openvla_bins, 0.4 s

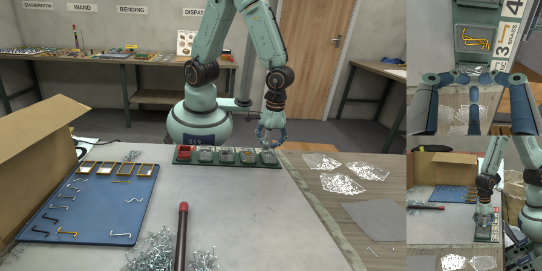R 235 43 883, -4 89 45, 45 -39 81, 18, tips 0 -17 132, 15 9 133, -15 8 133. Base. Camera 488, 4 -89 -45

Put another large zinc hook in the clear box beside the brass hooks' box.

70 142 83 124 207 169 33 128 128 128 128 128 128 128 128 128 128 128 128
